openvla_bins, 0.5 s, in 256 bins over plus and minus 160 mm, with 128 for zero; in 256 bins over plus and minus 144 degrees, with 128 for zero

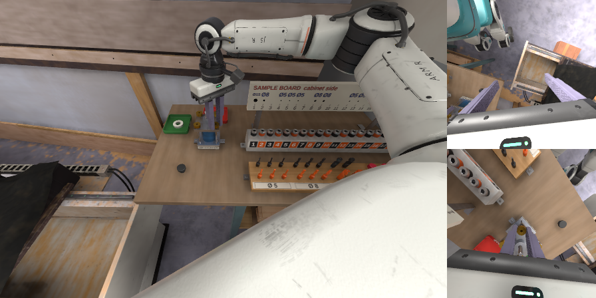R -29 -91 538, 0 64 77, -78 48 -40, 24. L -384 86 117, 0 64 77, -89 34 -29, 128. Base. Head -26 50. Camera 489, 0 -64 -77

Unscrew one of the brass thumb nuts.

127 128 128 128 132 132 78 128 128 128 128 128 128 255 128 128 128 128 128
